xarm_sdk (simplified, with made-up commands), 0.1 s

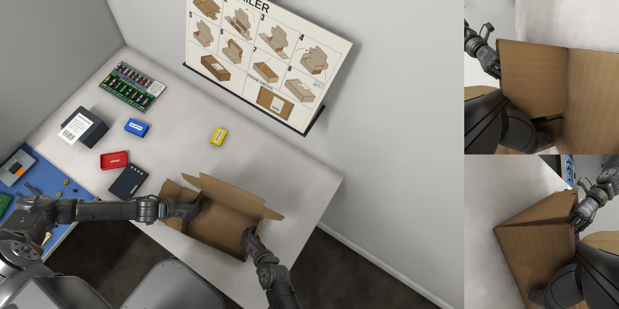R 471 -100 30, 61 14 -78, -24 97 -1, 4, tips 13 28 104, 19 44 105, 4 44 104, -10 45 102, -23 44 92. L 433 130 27, 69 12 -72, -11 99 5, 0, tips 12 -32 105, 18 -43 105, 3 -44 105, -10 -44 103, -24 -42 93. Base. Camera 325 -120 1112, 29 23 -93, 61 -79 0
right.set_servo_cartesian([471.0, -100.4, 30.3, -179.0, 38.8, -165.7])
right.set_gripper_position(40)
right.move_thumb(13.2, 27.8, 104.4)
right.move_index(18.8, 43.8, 105.0)
right.move_middle(4.0, 44.5, 104.4)
right.move_ring(-10.2, 44.7, 101.7)
right.move_little(-23.3, 43.5, 92.2)
left.set_servo_cartesian([433.0, 130.2, 27.3, 175.7, 44.1, -176.6])
left.set_gripper_position(0)
left.move_thumb(12.4, -32.0, 104.6)
left.move_index(17.9, -43.3, 105.4)
left.move_middle(3.2, -43.8, 104.9)
left.move_ring(-10.3, -43.7, 102.5)
left.move_little(-23.7, -42.0, 92.6)
base.move(0.0, 0.0, 0.0)

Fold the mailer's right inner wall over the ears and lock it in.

right.set_servo_cartesian([467.6, -101.6, 29.7, -179.3, 39.2, -167.3])
right.set_gripper_position(0)
right.move_thumb(17.0, 60.4, 87.5)
right.move_index(16.7, 27.3, 96.3)
right.move_middle(4.3, 37.0, 99.9)
right.move_ring(-10.3, 41.3, 100.0)
right.move_little(-22.5, 41.1, 91.1)
left.set_servo_cartesian([437.4, 130.3, 23.7, 175.7, 44.1, -178.1])
left.move_thumb(15.0, -44.5, 100.3)
left.move_index(17.2, -37.8, 103.6)
left.move_middle(3.4, -41.3, 103.8)
left.move_ring(-10.7, -41.2, 101.1)
left.move_little(-22.1, -39.1, 91.5)
